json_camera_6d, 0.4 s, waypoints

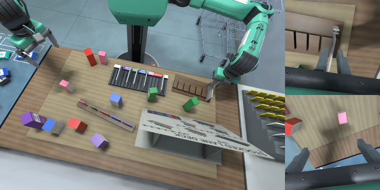R -403 -169 558, -7 38 92, -41 83 -38, 110. L 398 -52 732, -7 39 92, 95 31 -6, 19. Base. Camera 728, 7 -39 -92
{"right": {"position": [-0.403, -0.169, 0.558], "rotation": [0.908, 0.406, -0.102, -0.413, 0.829, -0.377], "gripper": 0.110}, "left": {"position": [0.398, -0.052, 0.732], "rotation": [0.308, -0.867, 0.392, 0.949, 0.310, -0.060], "gripper": 0.019}, "base": [0.000, 0.000, 0.000]}

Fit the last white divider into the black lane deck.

{"right": {"position": [-0.403, -0.169, 0.558], "rotation": [0.908, 0.406, -0.102, -0.413, 0.829, -0.377], "gripper": 0.110}, "left": {"position": [0.397, -0.040, 0.762], "rotation": [0.308, -0.867, 0.392, 0.949, 0.310, -0.060], "gripper": 0.019}, "base": [0.000, 0.000, 0.000]}
